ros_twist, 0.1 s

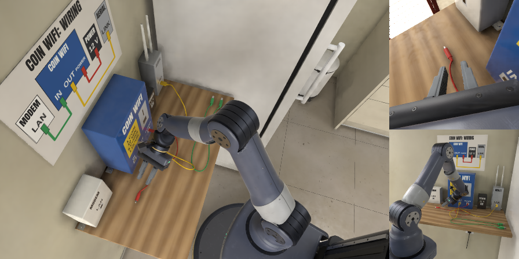R 526 95 43, 1 74 -67, 100 0 0, 28. Camera 232 288 988, 23 -43 -87, -84 -53 4

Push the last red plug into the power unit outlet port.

twist: {linear: {x: -0.017, y: 0.127, z: -0.020}, angular: {x: 0.00, y: 0.00, z: -0.09}}
gripper: {position: 0.031}
